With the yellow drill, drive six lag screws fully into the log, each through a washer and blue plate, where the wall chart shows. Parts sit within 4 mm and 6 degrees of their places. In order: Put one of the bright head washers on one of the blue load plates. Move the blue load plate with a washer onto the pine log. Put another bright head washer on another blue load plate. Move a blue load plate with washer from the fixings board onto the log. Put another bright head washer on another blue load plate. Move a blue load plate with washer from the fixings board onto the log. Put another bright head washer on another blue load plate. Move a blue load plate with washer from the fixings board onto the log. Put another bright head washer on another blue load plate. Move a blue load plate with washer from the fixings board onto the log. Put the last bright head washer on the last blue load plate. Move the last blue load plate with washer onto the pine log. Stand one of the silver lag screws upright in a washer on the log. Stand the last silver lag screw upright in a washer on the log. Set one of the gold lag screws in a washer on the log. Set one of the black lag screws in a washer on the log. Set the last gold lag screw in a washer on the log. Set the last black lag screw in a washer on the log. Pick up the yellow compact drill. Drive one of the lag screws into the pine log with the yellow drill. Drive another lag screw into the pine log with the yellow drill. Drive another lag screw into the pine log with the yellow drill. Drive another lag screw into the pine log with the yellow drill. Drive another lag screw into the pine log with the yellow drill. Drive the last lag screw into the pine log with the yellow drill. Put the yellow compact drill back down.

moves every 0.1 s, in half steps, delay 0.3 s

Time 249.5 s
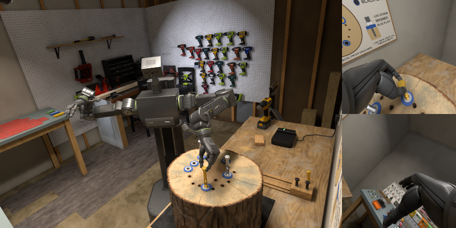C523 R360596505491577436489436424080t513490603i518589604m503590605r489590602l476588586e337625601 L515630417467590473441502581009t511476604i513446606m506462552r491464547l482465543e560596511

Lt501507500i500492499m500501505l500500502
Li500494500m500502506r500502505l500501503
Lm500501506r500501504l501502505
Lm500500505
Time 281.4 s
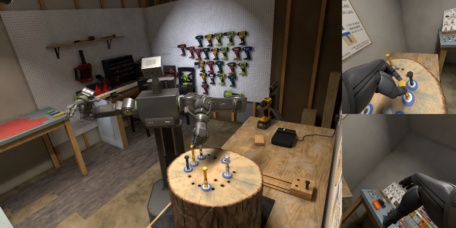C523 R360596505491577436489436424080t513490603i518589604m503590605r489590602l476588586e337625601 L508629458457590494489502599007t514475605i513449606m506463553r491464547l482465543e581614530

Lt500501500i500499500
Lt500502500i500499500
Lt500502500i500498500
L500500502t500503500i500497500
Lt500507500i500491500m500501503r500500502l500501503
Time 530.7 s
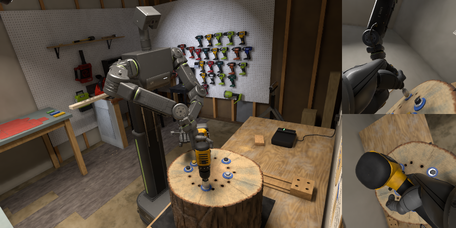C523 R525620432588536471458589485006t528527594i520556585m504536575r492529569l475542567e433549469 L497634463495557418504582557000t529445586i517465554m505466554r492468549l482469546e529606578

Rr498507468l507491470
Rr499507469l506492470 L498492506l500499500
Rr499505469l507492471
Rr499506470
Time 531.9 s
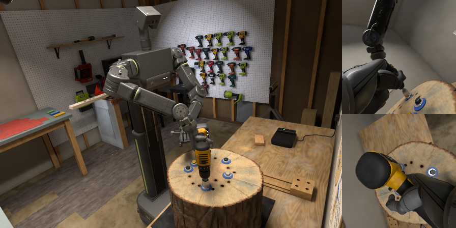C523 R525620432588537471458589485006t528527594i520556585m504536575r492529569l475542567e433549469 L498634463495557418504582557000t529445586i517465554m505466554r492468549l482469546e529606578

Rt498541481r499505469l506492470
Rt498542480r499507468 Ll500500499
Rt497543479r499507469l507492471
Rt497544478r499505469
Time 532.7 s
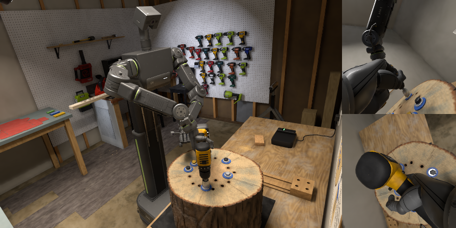C523 R526620432588537471458589485007t527526594i520556585m504536575r492529569l475542567e434549469 L498634462495557418504582557000t529445586i517465554m505466554r492468549l482469545e529606578

Rt498542478r499507469
Rt498542479l507492471
Rt498542478r499505469l506492470
Rt498542480r499506470
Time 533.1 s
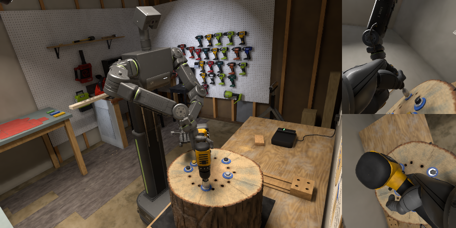C523 R526620432588536471458589485006t527527594i520556585m504536575r492529569l475542567e433549469 L498634463495557418504582557000t529445586i517465554m505466554r492468549l482468545e529606578

Rr499507469
Rt498542479r499505469l507491471 Ll500501501
Rr499505470l506492470
Rr499507469
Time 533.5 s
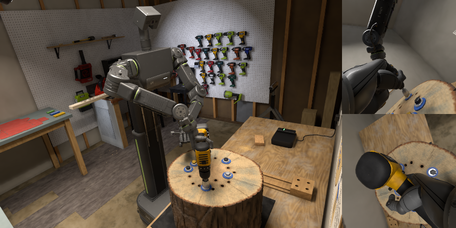C523 R525620432588536471458589485006t528527594i520556585m504536575r492529569l475542567e433549469 L498634463495557418504582557000t529445586i517465554m505466554r492468549l482468545e529606578

hold
R493486510t499542480r499505469 L498490506
R493478510t499542479r499506470 L498484508
R494470508t499542480i496483457r499507469 L498476508
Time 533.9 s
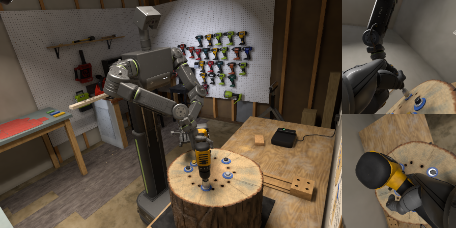C523 R525620432588537471458589485006t528527594i520556585m504536575r492529569l475542567e433549469 L498634463495557418504582557000t529445586i517465554m505466554r492468549l482469546e529606578

R494464506t498542479r499505469 L496472508
R496468506t498542480r499505470l507492471 L498474508l500499500
Rt497543478r499507469 Ll500499499
Rl506492470
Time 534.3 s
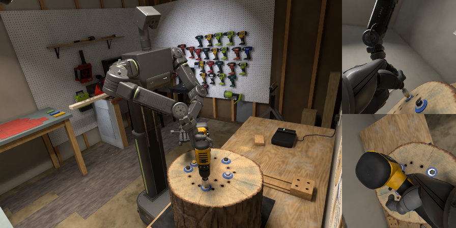C523 R525618432588537471458589484007t528526594i520556585m504536575r492529569l475542567e433548469 L497632463495557418504582557000t529445586i517465554m505466554r492468549l482469546e529606579

Rt498542480r499505469
Rt499541481r499506470 L498494506
Rr498507469l507491471
Rt498541480r499505469l506492470 Ll500501500
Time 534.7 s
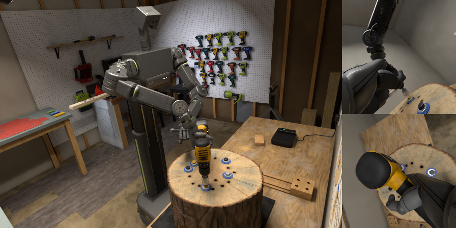C523 R525616431588537471458589484006t528527594i520556585m504536575r492529569l475542567e432547469 L497630463494557418504582557000t529445586i517465554m505466554r492468549l482468545e530606579

Rt498542479r499505470l507492471
Rt497542480i496480463r499507469l506493470
Ri498482485m500498473
Ri498494502 Ll500500501
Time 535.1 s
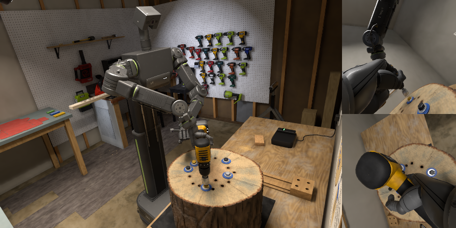C523 R525616431588537471458589484006t528527594i520556585m504536575r492529569l475542567e432547469 L497630463494557418504582557000t529445586i517465554m505466554r492468549l482469545e530606579

Ri498494502
Ri498494502
Ri498494502
Ri499494502m500495482 Ll501500500
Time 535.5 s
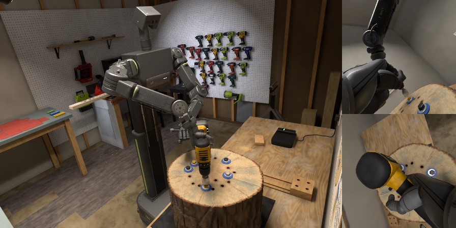C523 R525616431589537471458589484008t528527594i519560589m505536575r492529569l475542567e432547469 L497630463494557418504582557000t529445586i517465554m505466554r492468549l481469546e530606579

hold
hold
hold
Ri500494503
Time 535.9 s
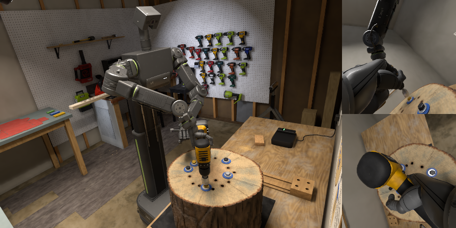C523 R525616431589536471458589484010t528527594i517564592m505537575r492529569l475542567e432547469 L497630463494557418504582557000t529445586i517465554m505466554r492468549l482469546e530606579

Ri501494503m500495487
Ri502494503
Ri502494503 Ll500499500
Ri502494503
Ri501494503
hold
Ll500500499
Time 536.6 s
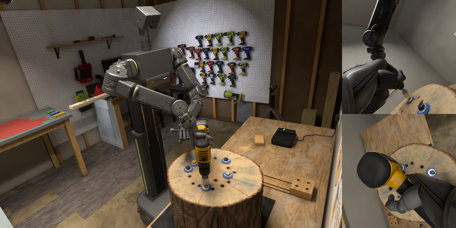C523 R525616431589537471458589484016t528525594i520571598m505537576r492529569l475542567e432547469 L497630463494557418504582557000t529445586i517465554m505466554r492468549l482468546e530606579

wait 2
Ri499505501 Ll499501500
Ri498498502m500495489
Ri497495503
Ri498495503m500495488
Rt498547479
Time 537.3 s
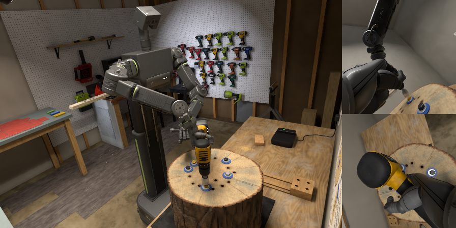C523 R525616431589537471458589484023t528522595i519578599m505537576r492529569l475543567e432547469 L497630463494557418504582557000t529445586i517465554m505466554r492468549l481468545e530606579

Ri501494503
Ll501500501
hold
hold
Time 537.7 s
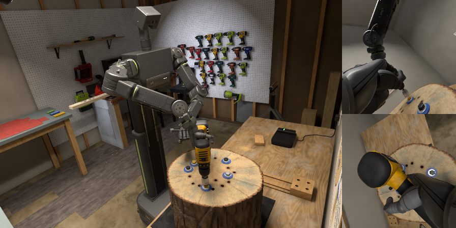C523 R525616431589537472458589484029t529519595i518583600m505538576r492529569l475543567e432547469 L497630463494557418504582557000t529445586i517465554m505466554r492468549l481469545e530606579

R496464508e498482502
R496438508e496470500 Le504492492
R495400510e484450503
R495376510e486446503 L498492508
R497358510e484446505 L488478507
R497352510e488444507 L479464513l500499500
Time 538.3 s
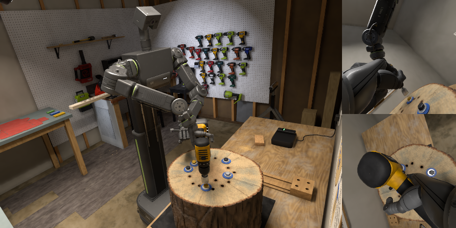C523 R525611431589536471458589484029t529519594i519584600m505538576r492529569l475543567e430543469 L497630463494557418504582557000t529445586i517465554m505466554r492468549l482469546e530606579

R499350510e493444510 L496458532502502500500
R501358510504496504500e499450510 L525462556504502500500
R515394519500488502500e504466508 L559474578506502500500
R528438530498476500500e512484505 L582484593506502500500l500501500
